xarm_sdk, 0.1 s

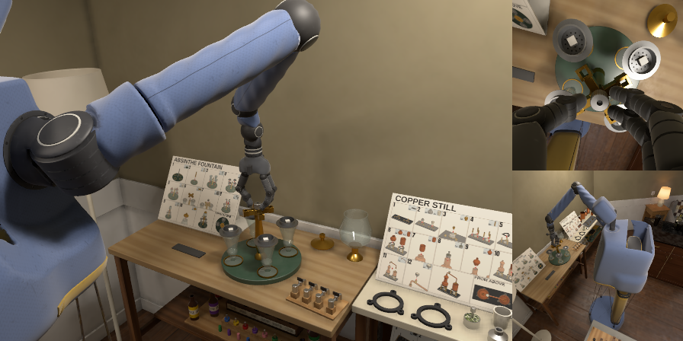R 758 -325 246, 0 0 -100, -2 -100 0, 31, tips 0 -27 176, 15 26 178, -15 26 178. Base. Camera -539 -864 891, 87 36 -35, 36 -93 -6
arm.set_servo_cartesian([757.8, -325.2, 245.8, 179.8, 0.2, -1.0])
arm.set_gripper_position(171)
arm.move_thumb(0.0, -27.3, 176.1)
arm.move_index(15.2, 25.9, 178.2)
arm.move_middle(-15.2, 26.0, 178.3)
base.move(0.0, 0.0, 0.0)

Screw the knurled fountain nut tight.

arm.set_servo_cartesian([756.2, -325.3, 246.3, 180.2, 0.3, 20.9])
arm.set_gripper_position(173)
arm.move_thumb(0.0, -27.4, 176.0)
arm.move_index(15.2, 26.4, 178.4)
arm.move_middle(-15.2, 25.8, 178.4)
